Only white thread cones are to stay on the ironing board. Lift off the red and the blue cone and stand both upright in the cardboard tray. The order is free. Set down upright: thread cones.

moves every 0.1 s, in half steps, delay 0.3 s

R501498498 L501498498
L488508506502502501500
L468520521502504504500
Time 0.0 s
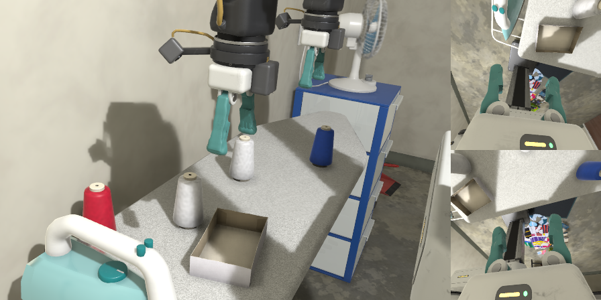C523 R544549459500600500546500589072e593459411 L504551379500600500546500589072e551459331

L443536536504506508500
L426546548507508511500
L418550555508510512500
L417550556509512515500
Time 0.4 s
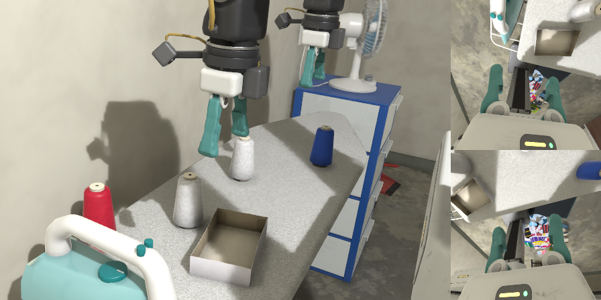C523 R544549459500600500546500589072e593459411 L500553382499600501547500588072e549460333

L417550556510512516500
L416552554510512516500
R502498497 L416552554510512516500
L415550555510514516500
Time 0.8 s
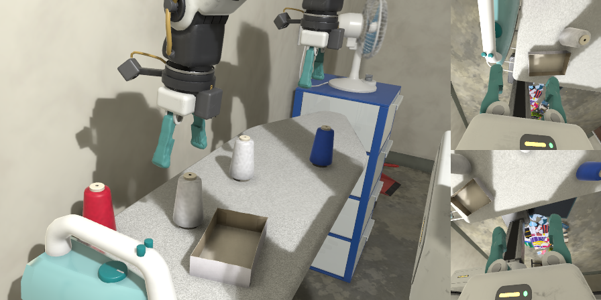C523 R543549460500600500546500589072e593459411 L484563393492600505553500585072e538468342

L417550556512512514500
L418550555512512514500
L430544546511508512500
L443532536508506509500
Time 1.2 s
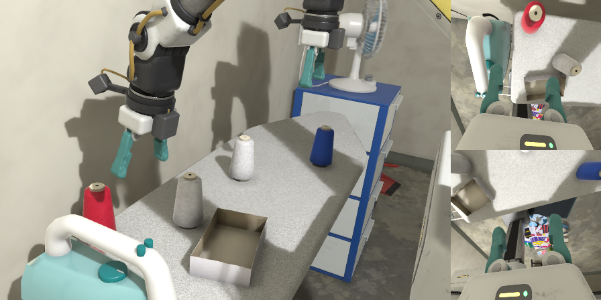C523 R544549460500600500546500589072e593459411 L468573404483598512560500580072e527480350

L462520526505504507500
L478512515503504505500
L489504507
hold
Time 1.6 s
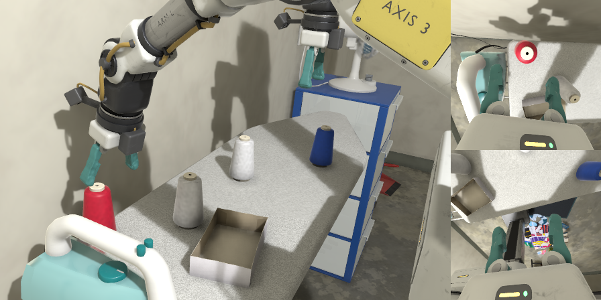C523 R543549460500600500546500589072e593459411 L455582412479596518564500577072e519494355

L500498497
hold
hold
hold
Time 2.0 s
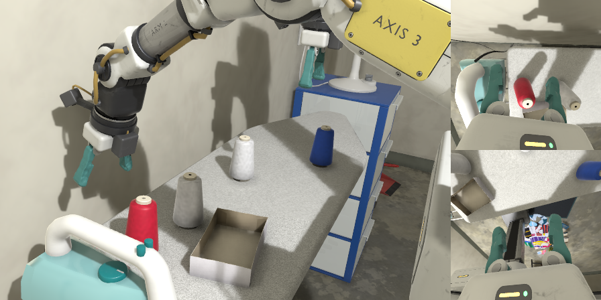C523 R544549460500600500546500589072e593459411 L453583414477595519565500576072e517498356

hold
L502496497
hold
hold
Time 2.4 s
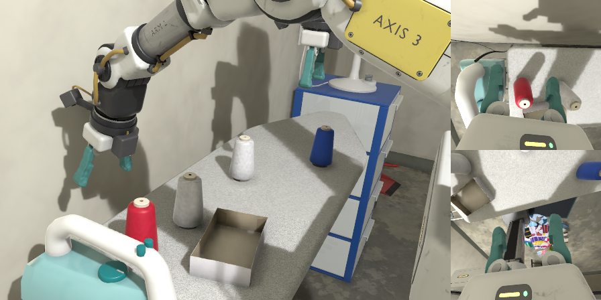C523 R544549460500600500546500589072e593459411 L453583414477595520565500576072e517498356

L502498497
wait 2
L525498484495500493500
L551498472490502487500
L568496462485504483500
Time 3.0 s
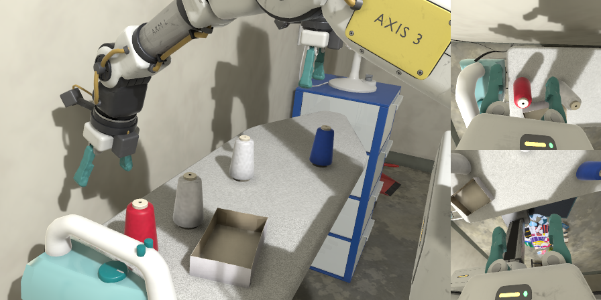C523 R544549460500600500546500589072e593459411 L453583414477595520565500576072e517498356

L571496462484504482500
L563496466485504483500
L550498473488502486500
L535498482492502491500
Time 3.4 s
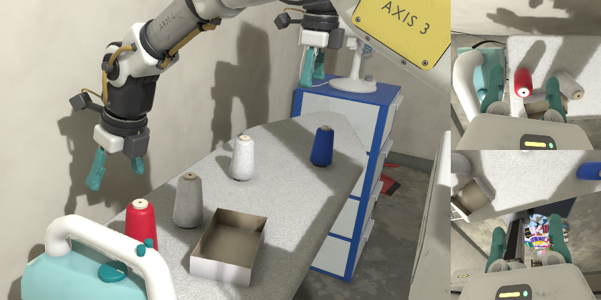C523 R544549460500600500546500589072e593459411 L460583410483598515566500575072e519493355

L522498489
L512498492497502498500
hold
hold
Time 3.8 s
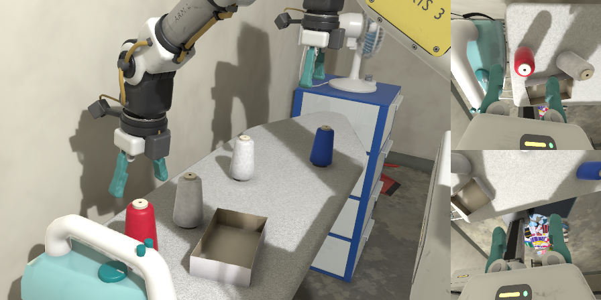C523 R544549460500600500546500589072e593459411 L470582405492599507567500574072e522489354

hold
L498526499
L497552498
L497570498
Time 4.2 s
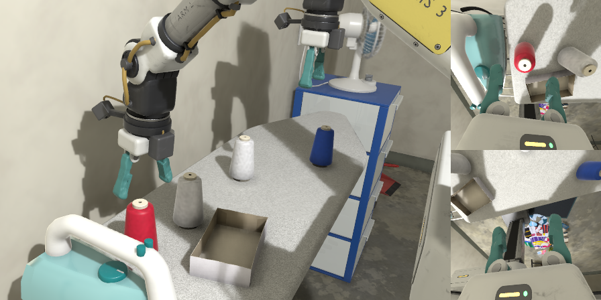C523 R544549460500600500546500589072e593459411 L471582404493600506568500573072e522488354

L496566499
L498556499
L500540500502498501466
L501522498
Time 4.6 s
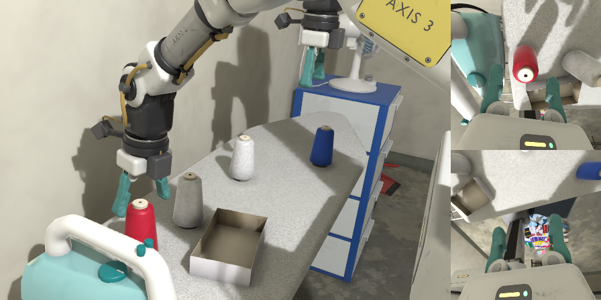C523 R544549460500600500546500589072e593459411 L470592404494600506568500573072e520493356

L501512498
hold
hold
hold
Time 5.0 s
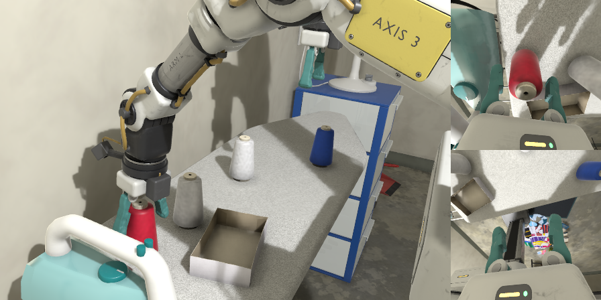C523 R544549460500600500546500589072e593459411 L470600404493600506567500574062e518499358

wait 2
L503480500
L508458499501500498500
L524430496
L545418492
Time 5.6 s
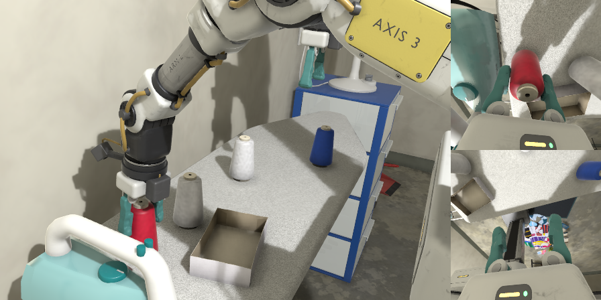C523 R544549459500600500546500589072e593459411 L470600404493600506567500574048e518499358

L572420493498502499500
L592436491
L604460491
L608478489
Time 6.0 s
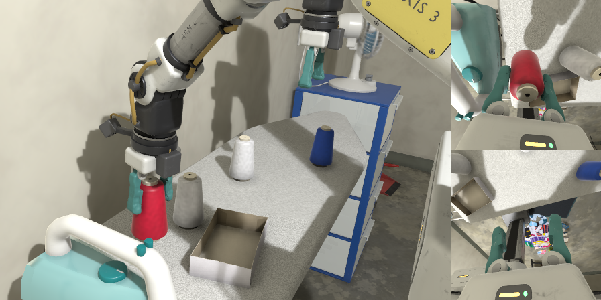C523 R544549460500600500546500589072e593459411 L475587404493600507567499574048e522490355

L601498491
L584512490
L559520493
L538516494
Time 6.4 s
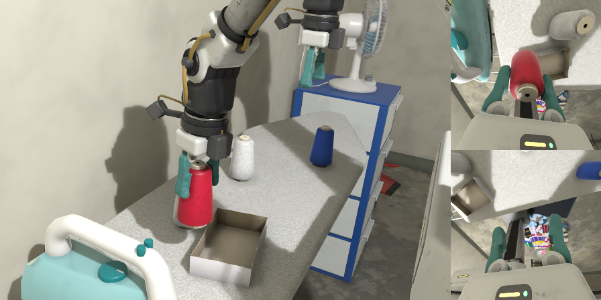C523 R544549460500600500546500589072e593459411 L495580403494600506568500573048e532477353

L518510497
hold
hold
hold
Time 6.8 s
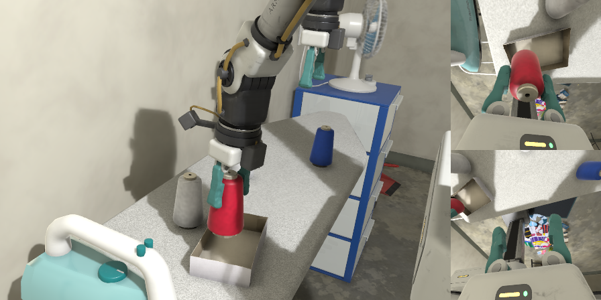C523 R544549460500600500546500589072e593459411 L505584402494600506568500573048e537474353

L501520498
L503542500500500503500
L504554498
L501550498
L500542497
